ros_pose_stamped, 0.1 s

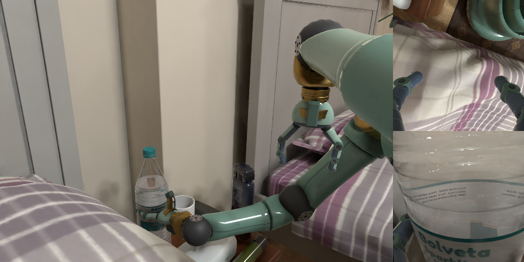R 594 -287 159, 67 -74 -8, -74 -67 -1, 77, tips 0 -35 98, 0 53 91. L 317 -4 409, 0 0 -100, -92 40 0, 61, tips 0 36 96, 0 -35 97. Camera 504 416 605, -4 -95 -32, -100 4 0
right_pose: {position: {x: 0.5944, y: -0.2866, z: 0.1593}, orientation: {x: 0.672, y: -0.301, z: 0.619, w: 0.272}}
right_gripper: {position: 0.0774}
right_thumb: {thumb_x: 0.0000, thumb_y: -0.0352, thumb_z: 0.0980}
right_index: {index_x: 0.0000, index_y: 0.0531, index_z: 0.0909}
left_pose: {position: {x: 0.3167, y: -0.0037, z: 0.4092}, orientation: {x: -0.548, y: 0.836, z: -0.002, w: 0.001}}
left_gripper: {position: 0.0610}
left_thumb: {thumb_x: 0.0000, thumb_y: 0.0364, thumb_z: 0.0963}
left_index: {index_x: 0.0000, index_y: -0.0355, index_z: 0.0970}

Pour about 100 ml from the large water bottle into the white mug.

right_pose: {position: {x: 0.5946, y: -0.2873, z: 0.1592}, orientation: {x: 0.673, y: -0.300, z: 0.618, w: 0.274}}
right_gripper: {position: 0.0623}
right_thumb: {thumb_x: 0.0000, thumb_y: 0.0093, thumb_z: 0.0791}
right_index: {index_x: 0.0000, index_y: -0.0150, index_z: 0.0723}
left_pose: {position: {x: 0.3165, y: -0.0035, z: 0.4094}, orientation: {x: -0.548, y: 0.836, z: -0.002, w: 0.001}}
left_gripper: {position: 0.0614}
left_thumb: {thumb_x: 0.0000, thumb_y: 0.0366, thumb_z: 0.0962}
left_index: {index_x: 0.0000, index_y: -0.0357, index_z: 0.0970}
